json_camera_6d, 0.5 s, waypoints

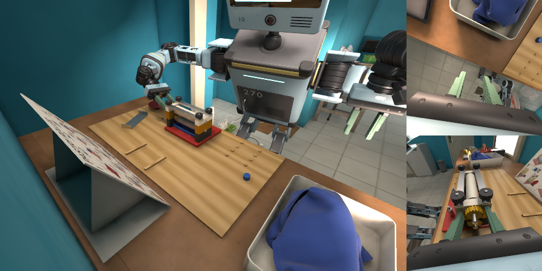R -146 -132 845, 64 72 -29, -64 28 -71, 48. L 423 -10 524, -2 83 56, -86 -29 41, 39. Base. Camera 470, 2 -83 -55
{"right": {"position": [-0.146, -0.132, 0.845], "rotation": [0.430, -0.636, -0.641, -0.641, 0.285, -0.713], "gripper": 0.048}, "left": {"position": [0.423, -0.010, 0.524], "rotation": [-0.505, 0.473, -0.722, -0.863, -0.292, 0.412], "gripper": 0.039}, "base": [0.000, 0.000, 0.000]}

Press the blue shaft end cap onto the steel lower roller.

{"right": {"position": [-0.160, -0.160, 0.843], "rotation": [0.442, -0.630, -0.638, -0.634, 0.285, -0.719], "gripper": 0.048}, "left": {"position": [0.423, -0.010, 0.524], "rotation": [-0.505, 0.473, -0.722, -0.863, -0.292, 0.412], "gripper": 0.039}, "base": [0.000, 0.000, 0.000]}
